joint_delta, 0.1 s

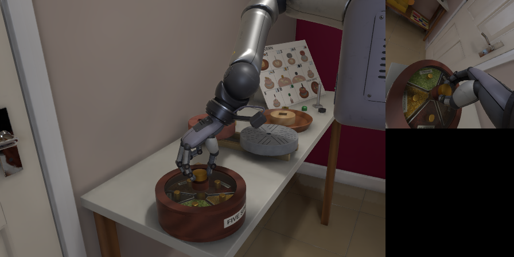R joints 105 20 56 128 -138 -46 84, 353 93 100, -1 -1 -100, 67 75 -2, 23, tips 12 22 104, 20 57 105, 5 58 105, -8 35 47. Torso joints 729. Base. Camera 30 567 418, 54 -76 -36, -83 -56 -5

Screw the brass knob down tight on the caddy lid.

R430419576495529181807485t502511497i499493498m500495498r500500500 T499
